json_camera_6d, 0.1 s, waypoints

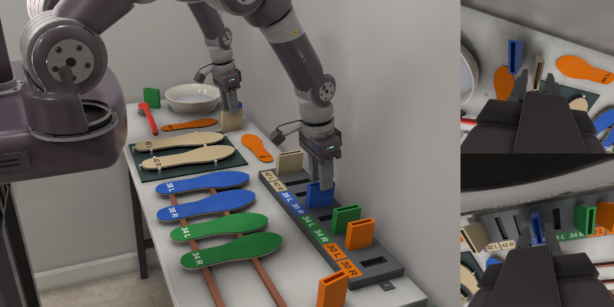R 203 58 1004, 16 85 51, 34 44 -84, 30. L 1 -144 1414, 16 84 52, 42 42 -80, 38. Base. Camera 598, 0 -89 -46
{"right": {"position": [0.203, 0.058, 1.004], "rotation": [0.928, -0.305, 0.213, 0.335, 0.435, -0.836], "gripper": 0.030}, "left": {"position": [0.001, -0.144, 1.414], "rotation": [0.891, -0.347, 0.292, 0.425, 0.416, -0.804], "gripper": 0.038}, "base": [0.000, 0.000, 0.000]}

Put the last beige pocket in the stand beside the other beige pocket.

{"right": {"position": [0.202, 0.050, 1.001], "rotation": [0.927, -0.304, 0.218, 0.337, 0.425, -0.840], "gripper": 0.030}, "left": {"position": [0.004, -0.135, 1.421], "rotation": [0.892, -0.349, 0.289, 0.423, 0.415, -0.805], "gripper": 0.038}, "base": [0.001, -0.001, 0.000]}
